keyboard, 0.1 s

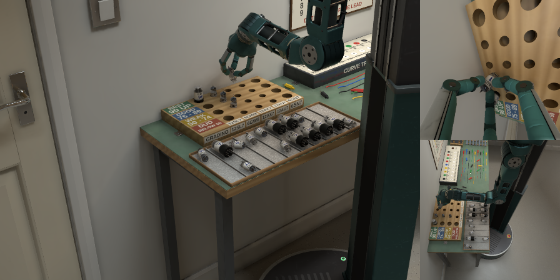R 43 736 1738, -28 91 31, -13 29 -95, 18, tips 0 -20 152, 11 7 149, -17 10 152. Base. Camera 859, -2 49 87, 100 4 0

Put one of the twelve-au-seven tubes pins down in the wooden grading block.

> d11 f7 w20 i1 e5 j3 x15
